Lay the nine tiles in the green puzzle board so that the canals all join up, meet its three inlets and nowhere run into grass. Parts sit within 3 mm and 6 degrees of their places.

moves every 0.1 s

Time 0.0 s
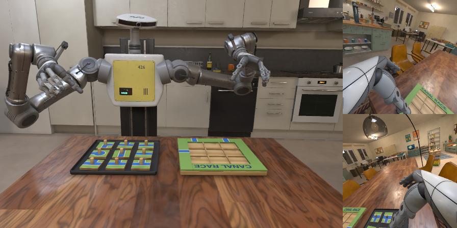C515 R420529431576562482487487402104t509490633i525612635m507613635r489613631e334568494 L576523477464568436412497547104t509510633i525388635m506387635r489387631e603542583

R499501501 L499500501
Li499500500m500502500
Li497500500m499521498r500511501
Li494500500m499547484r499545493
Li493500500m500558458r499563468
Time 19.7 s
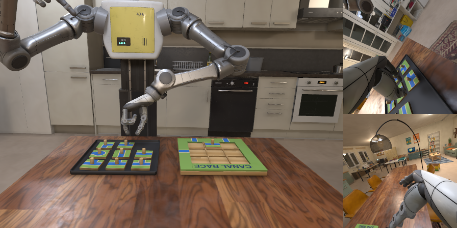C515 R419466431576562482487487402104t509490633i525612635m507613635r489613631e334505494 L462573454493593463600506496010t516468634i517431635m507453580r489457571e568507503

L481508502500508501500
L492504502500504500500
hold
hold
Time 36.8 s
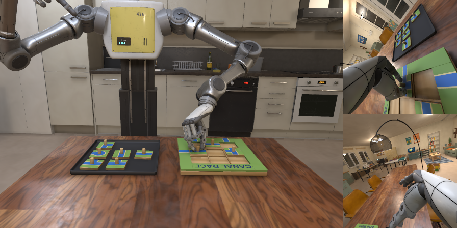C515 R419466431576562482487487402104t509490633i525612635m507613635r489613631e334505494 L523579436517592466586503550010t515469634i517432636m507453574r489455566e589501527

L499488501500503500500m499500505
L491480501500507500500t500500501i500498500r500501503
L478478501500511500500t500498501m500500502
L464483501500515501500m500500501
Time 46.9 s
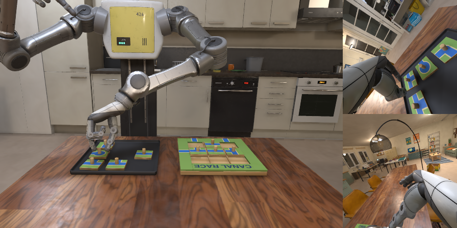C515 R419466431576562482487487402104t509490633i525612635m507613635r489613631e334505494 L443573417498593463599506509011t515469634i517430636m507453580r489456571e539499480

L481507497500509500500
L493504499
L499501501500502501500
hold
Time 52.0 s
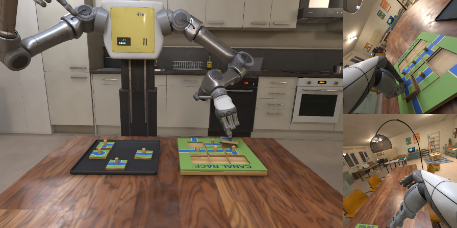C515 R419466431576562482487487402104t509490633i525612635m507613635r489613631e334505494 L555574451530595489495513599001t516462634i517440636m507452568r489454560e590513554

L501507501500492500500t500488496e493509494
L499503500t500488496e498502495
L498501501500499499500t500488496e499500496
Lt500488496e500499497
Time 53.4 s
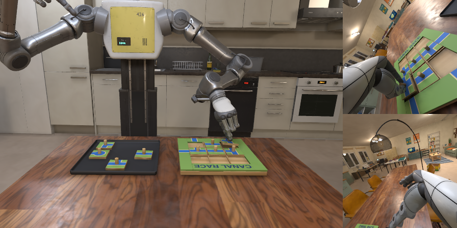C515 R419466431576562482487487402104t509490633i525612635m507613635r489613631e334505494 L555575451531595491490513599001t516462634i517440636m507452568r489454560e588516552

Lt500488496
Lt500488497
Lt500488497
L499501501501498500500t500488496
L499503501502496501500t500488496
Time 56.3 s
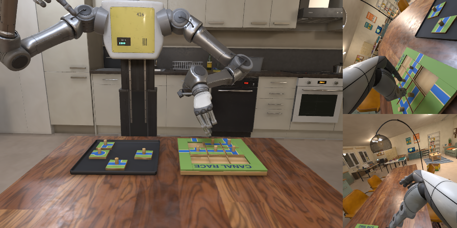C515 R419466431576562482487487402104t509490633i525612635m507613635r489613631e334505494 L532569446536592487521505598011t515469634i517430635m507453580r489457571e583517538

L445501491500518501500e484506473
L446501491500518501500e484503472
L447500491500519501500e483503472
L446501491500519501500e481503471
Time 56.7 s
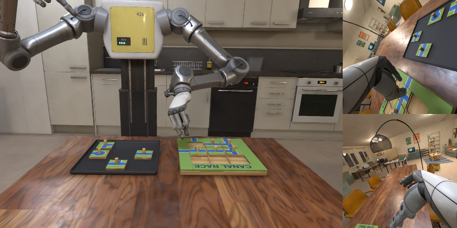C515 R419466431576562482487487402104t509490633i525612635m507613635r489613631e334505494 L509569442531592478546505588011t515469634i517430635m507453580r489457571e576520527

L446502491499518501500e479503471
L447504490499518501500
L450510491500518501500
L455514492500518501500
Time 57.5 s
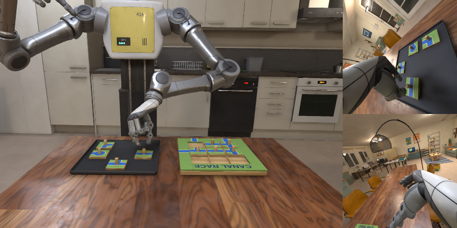C515 R419466431576562482487487402104t509490633i525612635m507613635r489613631e334505494 L476575435519592467579506561011t515469634i517430635m507453580r489457571e562522511

hold
L501501501
hold
hold
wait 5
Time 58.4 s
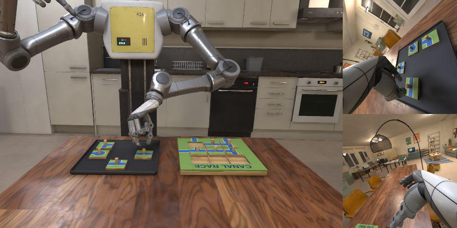C515 R419466431576562482487487402104t509490633i525612635m507613635r489613631e334505494 L476575435519593467579506561011t515469634i517430635m507453580r489457571e562522512

L501507502
L501513502t501498500i500502500
L501515501t501495500i500505500
L501513500
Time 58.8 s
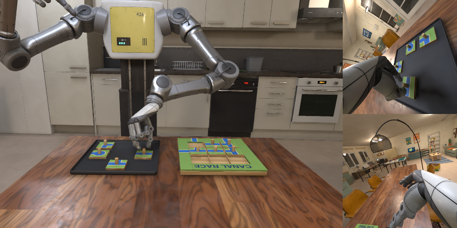C515 R419466431576562482487487402104t509490633i525612635m507613635r489613631e334505494 L476579435519593467579506561008t516467634i517432636m507453580r489457571e561524513

L500509501t501495500i500505500
L500505501t501496500i501505500
L500502501t501496500i501505500
Lt500499500i500501500
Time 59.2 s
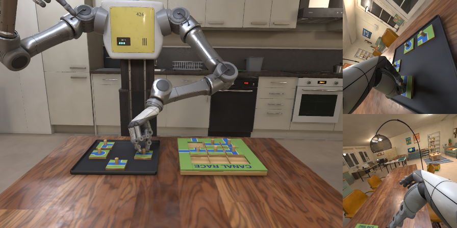C515 R419466431576562482487487402104t509490633i525612635m507613635r489613631e334505494 L476582435519593467579506561002t516463634i517437636m507453580r489457571e560525514

Lt500495498i500505498m500500499
Lt501491497i501509497m500500497r500500497
L501500501t501489496i502512496
L503490500t501489496i502511496m500500496r500500497e506490493
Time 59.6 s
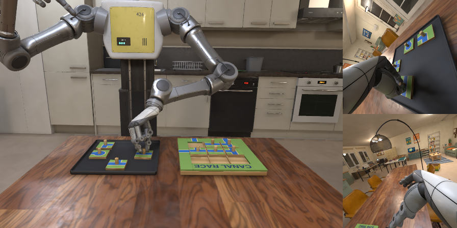C515 R419466431576562482487487402104t509490633i525612635m507613635r489613631e334505494 L476581435519593467579506561000t517461634i517438635m507453577r489457568e560525514

L508480499t501489496i502511496m500500497r500500497e512483491
L521472496501500501500t501489497m500500497r500500497
L534470493t501489497m500500497r500500497
L542478490501499502500t501489497m500500497r500499497
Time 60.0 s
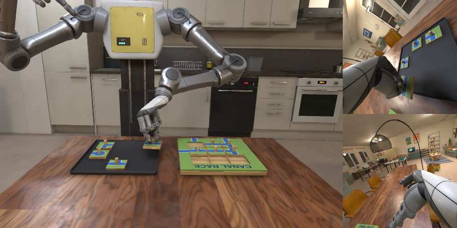C515 R419466431576562482487487402104t509490633i525612635m507613635r489613631e334505494 L486570433518593468579507561000t517462634i517439635m507453574r489457565e569516512

L546487489502499502500t501488497m500500497r500499497
L547496489502499501500
L547498489501499501500t501488496m500500497r500499498
L547501489501499501500
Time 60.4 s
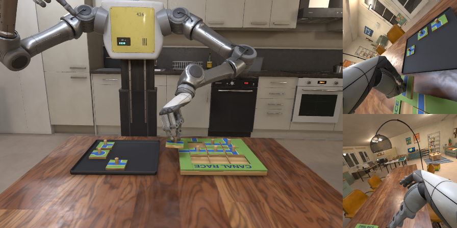C515 R419466431576562482487487402104t509490633i525612635m507613635r489613631e334505494 L506568428516594470578507563000t517461634i517438635m507453570r489455562e580506516

L547501489502499501500
L547500490502499501500t501489496m500499498r500499499
L546500490501499502500e516470502
L545503489
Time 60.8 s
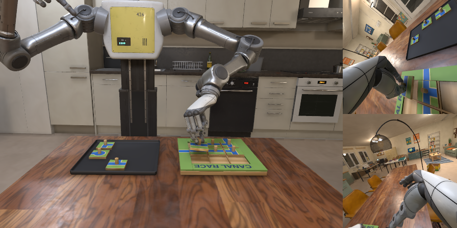C515 R419466431576562482487487402104t509490633i525612635m507613635r489613631e334505494 L526568423514595472577507564000t517461634i517439635m507452568r489454561e587495519

L543508490501499501500
L535512492502499501500
L526515494
L514513497501499501500
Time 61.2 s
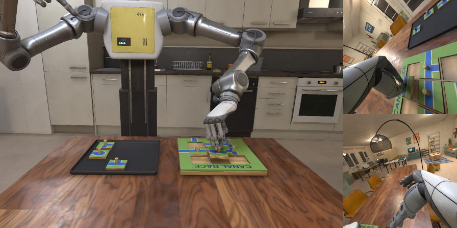C515 R419466431576562482487487402104t509490633i525612635m507613635r489613631e334505494 L539573420513596474576507565000t517461634i518439635m507452568r489454560e590489518

L504510500
L500505501
hold
hold
hold
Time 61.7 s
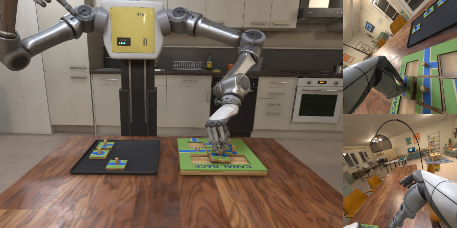C515 R419466431576562482487487402104t509490633i525612635m507613635r489613631e334505494 L540575420513596475575507565000t517461634i518439635m507452568r489454560e589490518

hold
hold
hold
L498500501
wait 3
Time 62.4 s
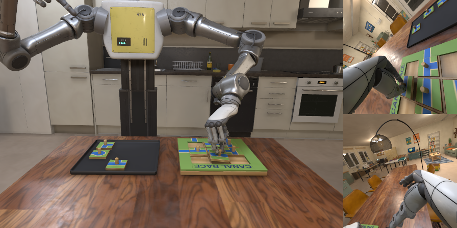C515 R419466431576562482487487402104t509490633i525612635m507613635r489613631e334505494 L539575420513596475576507565000t517461634i518439635m507452568r489454560e589490518

L500502502500498500500
L500503502501496500500
L500504502501496500500
L500503500
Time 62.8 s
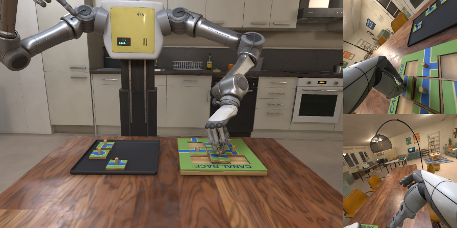C515 R419466431576562482487487402104t509490633i525612635m507613635r489613631e334505494 L540576420514596476573507568000t517461634i518439635m507452568r489454560e589492519

L501503499
L502503499499500500500
L501503500498500499500
L499504501497500497500t501491498i501508498r500499500
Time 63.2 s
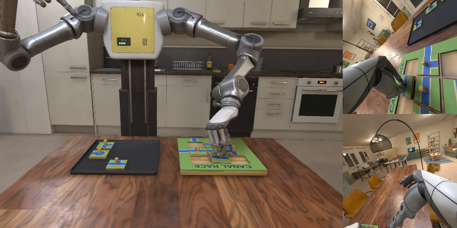C515 R419466431576562482487487402104t509490633i525612635m507613635r489613631e334505494 L540577419514596475573507568000t517461634i518439635m507452568r489454560e588493519

L497505503495500495500t500497499i500503499r500499500
L497505504494500493500t500501500i500499500r500501500
L498504503495500495500r500501500
Lt500501500i500499500
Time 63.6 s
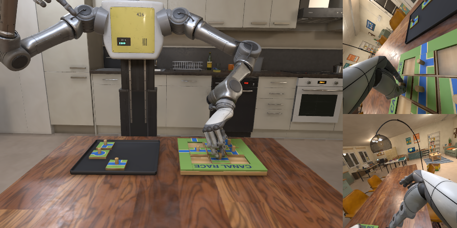C515 R419466431576562482487487402104t509490633i525612635m507613635r489613631e334505494 L540579420521593469573506568003t516463634i517437636m507452568r489454561e587501523

hold
Lt500503500i500497500
hold
Lm500500501r500500501
L499499501m500500502r500501505
L499492501500503500500t500502500i499497500m500501507r500502507
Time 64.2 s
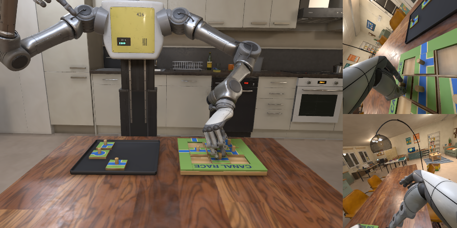C515 R419466431576562482487487402104t509490633i525612635m507613635r489613631e334505494 L540579420521592469573506568007t516466634i517434636m507452569r489455562e587501523

L496483502500506500500i499497500m500501505r500502507
L486479503500511500500t500502500m500501508r500501506
L473481506500516500500m500500506
L462488507500519500500m500500505
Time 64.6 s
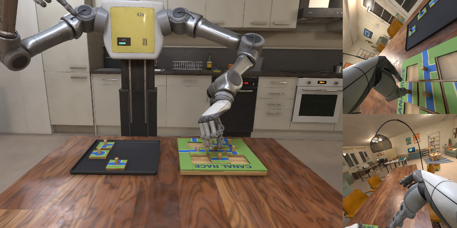C515 R419466431576562482487487402104t509490633i525612635m507613635r489613631e334505494 L534571421516592465583506556010t516468634i517431636m507453577r489457570e589491520

L455495509501520500500r500500501
L451499509501520500500
L451500509500520500500
L451500509500519501500
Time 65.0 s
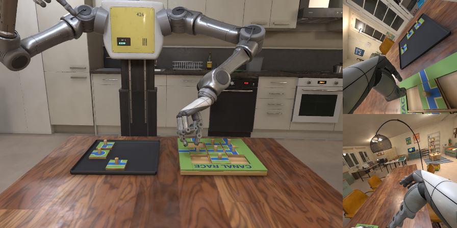C515 R419466431576562482487487402104t509490633i525612635m507613635r489613631e334505494 L514570424506592462595506530010t516468634i517431636m507453579r489457571e585484508

L452500509501519501500m500500501
L451500509501520500500
L451500508500520500500
L451500508500519500500
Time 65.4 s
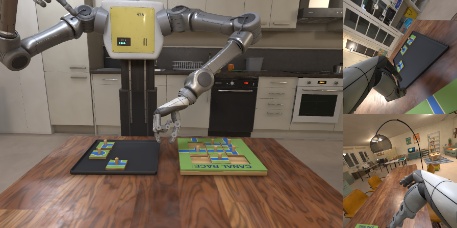C515 R419466431576562482487487402104t509490633i525612635m507613635r489613631e334505494 L496570427496592462600506506010t516468634i517431636m507453580r489457571e574474493

L451500509501519500500
L451500509501519500500
L452499508500519500500
L452500509500520499500
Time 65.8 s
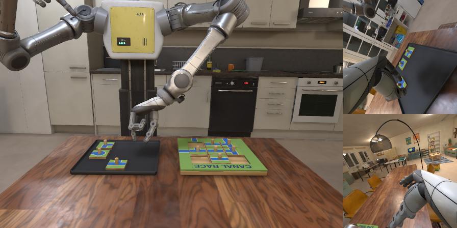C515 R419466431576562482487487402104t509490633i525612635m507613635r489613631e334505494 L472569430484592465597507475010t516468634i517431636m507453580r489457571e551460475

L453501509500520499500
L453502509501519500500e434491481
L453505509501519500500e446504488
Re503499496 L455510508500520500500e452516492
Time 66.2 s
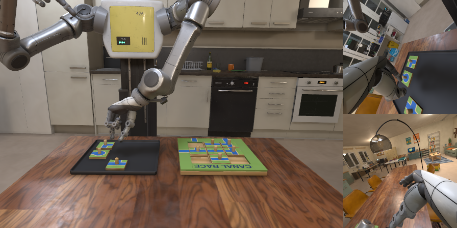C515 R419466431576562482487487402104t509490633i525612635m507613635r489613631e334505494 L451570433476592471585506448010t516468634i517431636m507453580r489457571e524455466

L460515507500519500500e458524496
L471512505500515500500e470521499
L482509504500510500500e482518500
L493504502500505501500
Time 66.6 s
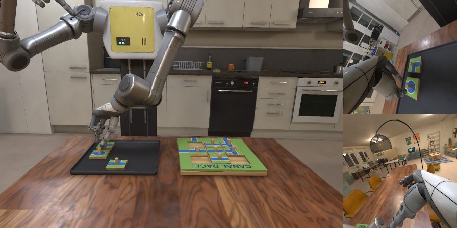C515 R419466431576562482487487402104t509490633i525612635m507613635r489613631e334505494 L438575435471593477572505431010t516468634i517431636m507453580r489457571e512464465

hold
hold
hold
hold
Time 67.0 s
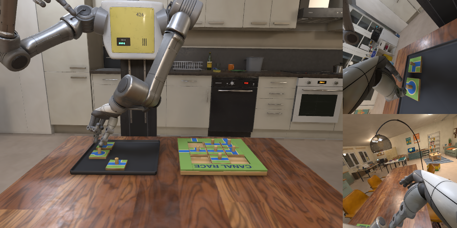C515 R419466431576562482487487402104t509490633i525612635m507613635r489613631e334505494 L437575435469593477571506430010t516468634i517431636m507453580r489457571e511465465

hold
hold
L502501501
hold
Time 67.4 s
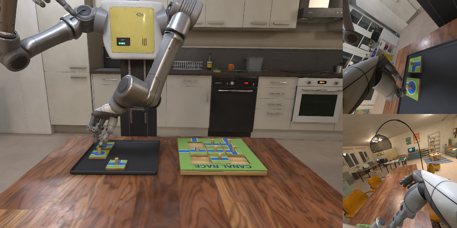C515 R419466431576562482487487402104t509490633i525612635m507613635r489613631e334505494 L438575435469592477571506430010t516468634i517431636m507453580r489457571e511465465

L502501501
hold
hold
L501506501
L501512501t500499501i500503500
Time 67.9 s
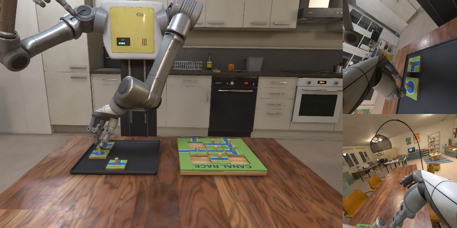C515 R419466431576562482487487402104t509490633i525612635m507613635r489613631e334505494 L438577435469593478571506430010t516468634i517431636m507453580r489457571e511466465

L501514501t500496501i500506500e500516502
L501512500t501495500e502516502
L501509501t501494500i501506500e502511502
L500505502t501494500i501506500e501507501
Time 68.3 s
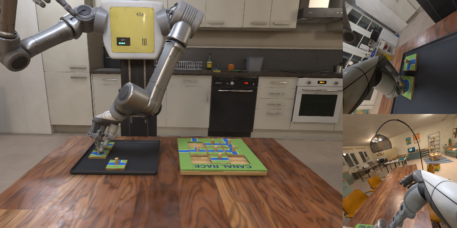C515 R419466431576562482487487402104t509490633i525612635m507613635r489613631e334505494 L438581435469593478571506430003t516464635i517437636m507453580r489457571e512472466

L501502501t501495500i501506500
Lt500496498i500505498
Lt500492497i501509496m500500497r500500498
Lt501488496i502512495r500500497
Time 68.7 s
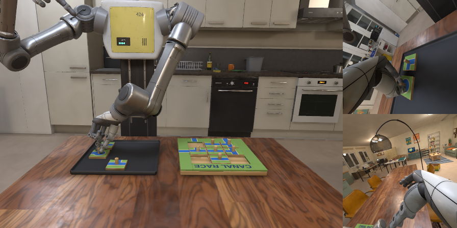C515 R419466431576562482487487402104t509490633i525612635m507613635r489613631e334505494 L438582435469593477571506430000t516462635i517439636m507453579r489457570e513473466

L501499501t501488496m500500496r500500497
L503490501500497500500t501487496m500500497r500500497e511492500
L507479500500494500500t501488496m500500497r500500497e521485499
L512472499499488500500t501488496i502512496m500500497r500500497
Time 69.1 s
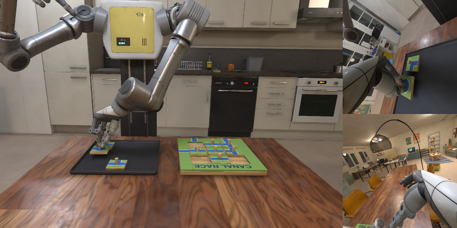C515 R419466431576562482487487402104t509490633i525612635m507613635r489613631e334505494 L440576435471593475575506434000t517462634i517439636m507453575r489457566e517470466

L516470500499483501500
L518477500500481501500t501488496m500500497r500499497
L519488499500481501500t501488497m500500497r500499497
L519496498499481501500t501488497m500500497r500499497
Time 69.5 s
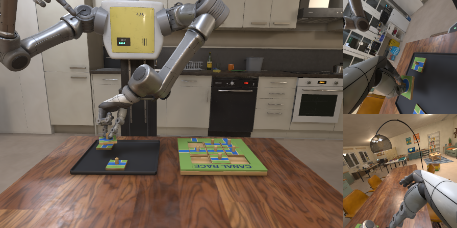C515 R419466431576562482487487402104t509490633i525612635m507613635r489613631e334505494 L447568434479592468590506457000t516462634i517439636m507453571r489456563e534464469

L519500498499481501500t501488497m500500497r500499498
L518501499499481501500t501488496m500500497
L518501499499480500500
L518501498499480500500t501488496m500499498r500499499
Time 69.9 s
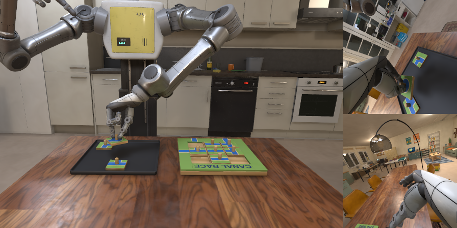C515 R419466431576562482487487402104t509490633i525612635m507613635r489613631e334505494 L455568432489592462599506485000t517462634i517439636m507452568r489455561e549473475

L518501498499481500500
L518501498498481500500
L518501498498480500500
L519501498499480500500
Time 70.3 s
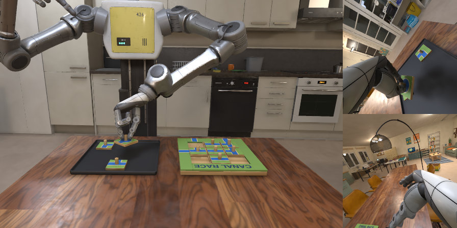C515 R419466431576562482487487402104t509490633i525612635m507613635r489613631e334505494 L463568431500591459599506513000t517462634i517439636m507451568r489454560e560485484

L518500498499481500500
L517500497498481500500
L517501498498481500500
L518501497499480500500
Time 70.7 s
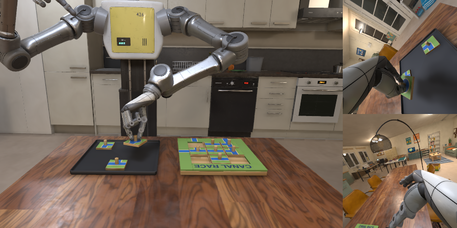C515 R419466431576562482487487402104t509490633i525612635m507613635r489613631e334505494 L470567429510591460593506537000t517462634i517439636m507451568r489454560e564495492

L517501497499480500500
L517501497499481499500
L517501497499481499500
L517501497499480499500
